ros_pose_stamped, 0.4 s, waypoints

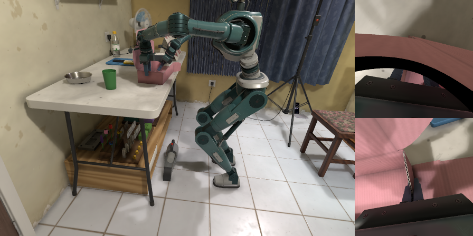R 513 -151 759, 55 -1 -84, -2 -100 0, 2. L 524 124 811, -1 -22 -98, -5 -98 22, 44. Base. Camera 202 1324 1153, 10 -88 -47, -99 -13 4
right_pose: {position: {x: 0.5130, y: -0.1509, z: 0.7585}, orientation: {x: 0.959, y: -0.010, z: 0.284, w: 0.002}}
right_gripper: {position: 0.0024}
left_pose: {position: {x: 0.5239, y: 0.1240, z: 0.8107}, orientation: {x: 0.994, y: -0.026, z: -0.004, w: 0.108}}
left_gripper: {position: 0.0436}
base: {forward: 0.0000, left: 0.0000, turn_left: 0.000}

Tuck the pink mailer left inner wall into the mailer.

right_pose: {position: {x: 0.5130, y: -0.1514, z: 0.7489}, orientation: {x: 0.963, y: -0.009, z: 0.269, w: -0.002}}
right_gripper: {position: 0.0000}
left_pose: {position: {x: 0.5242, y: 0.1224, z: 0.7863}, orientation: {x: 0.999, y: -0.027, z: 0.021, w: 0.002}}
base: {forward: 0.0002, left: 0.0001, turn_left: 0.000}
